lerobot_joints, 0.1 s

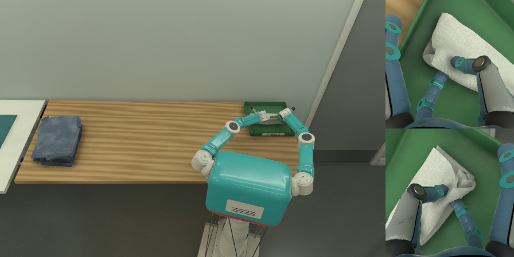R joints 91 26 -85 40 -107 50 38, 767 -174 68, 65 -2 -76, -76 -9 -64, 6, tips 0 -11 122, 75 0 122, 0 8 120, -75 0 122. L joints 98 2 -90 29 -115 58 64, 718 -1 68, 69 9 -72, 72 4 69, 6, tips 0 11 122, 75 0 122, 0 -8 121, -76 0 122. Torso joints 353. Base. Camera -1046 112 1643, 69 14 -71, 24 -97 4
{"right_j1.pos": 91.4, "right_j2.pos": 26.4, "right_j3.pos": -84.9, "right_j4.pos": 40.0, "right_j5.pos": -107.2, "right_j6.pos": 50.1, "right_j7.pos": 37.8, "right_grip.pos": 5, "right_thumb_x.pos": 0.0, "right_thumb_y.pos": -11.2, "right_thumb_z.pos": 121.9, "right_index_x.pos": 75.2, "right_index_y.pos": 0.0, "right_index_z.pos": 121.7, "right_middle_x.pos": 0.0, "right_middle_y.pos": 7.9, "right_middle_z.pos": 120.3, "right_ring_x.pos": -75.3, "right_ring_y.pos": 0.0, "right_ring_z.pos": 121.7, "left_j1.pos": 98.0, "left_j2.pos": 2.1, "left_j3.pos": -89.7, "left_j4.pos": 28.6, "left_j5.pos": -115.2, "left_j6.pos": 57.7, "left_j7.pos": 63.7, "left_grip.pos": 4, "left_thumb_x.pos": 0.0, "left_thumb_y.pos": 10.7, "left_thumb_z.pos": 122.3, "left_index_x.pos": 75.2, "left_index_y.pos": 0.0, "left_index_z.pos": 121.9, "left_middle_x.pos": 0.0, "left_middle_y.pos": -8.2, "left_middle_z.pos": 120.8, "left_ring_x.pos": -75.7, "left_ring_y.pos": 0.0, "left_ring_z.pos": 121.5, "t1.pos": 353.3, "forward.pos": 0.0, "left.pos": 0.0, "turn_left.pos": 0.0}

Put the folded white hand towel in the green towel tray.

{"right_j1.pos": 91.8, "right_j2.pos": 25.5, "right_j3.pos": -84.5, "right_j4.pos": 38.3, "right_j5.pos": -105.5, "right_j6.pos": 52.9, "right_j7.pos": 35.6, "right_grip.pos": 0, "right_thumb_x.pos": 0.0, "right_thumb_y.pos": -0.1, "right_thumb_z.pos": 115.5, "right_index_x.pos": 75.3, "right_index_y.pos": 0.0, "right_index_z.pos": 121.6, "right_middle_x.pos": 0.0, "right_middle_y.pos": -4.2, "right_middle_z.pos": 112.2, "right_ring_x.pos": -75.2, "right_ring_y.pos": 0.0, "right_ring_z.pos": 121.7, "left_j1.pos": 98.2, "left_j2.pos": 3.0, "left_j3.pos": -89.9, "left_j4.pos": 30.9, "left_j5.pos": -115.2, "left_j6.pos": 58.9, "left_j7.pos": 64.7, "left_grip.pos": 0, "left_thumb_x.pos": 0.0, "left_thumb_y.pos": -0.7, "left_thumb_z.pos": 116.0, "left_index_x.pos": 75.1, "left_index_y.pos": 0.0, "left_index_z.pos": 122.1, "left_middle_x.pos": 0.0, "left_middle_y.pos": 6.9, "left_middle_z.pos": 111.7, "left_ring_x.pos": -75.4, "left_ring_y.pos": 0.0, "left_ring_z.pos": 121.6, "t1.pos": 353.3, "forward.pos": 0.1, "left.pos": 0.0, "turn_left.pos": 0.0}
